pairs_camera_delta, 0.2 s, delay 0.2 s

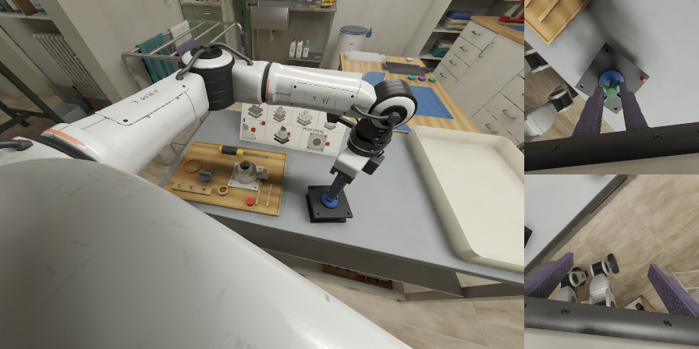R 404 184 187, 0 61 79, 47 70 -54, 128. L 205 45 488, 0 61 79, 69 -57 44, 27. Base. Head 32 52. Camera 526, 0 -61 -79

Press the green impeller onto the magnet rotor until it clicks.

R: position x=+0 y=+0 z=+0 | L: position x=-1 y=+9 z=+13 rotation rx=+0.0 ry=+0.1 rz=+0.0 grip=-27 | base forward=+0 left=+0 turn_left=+0.0
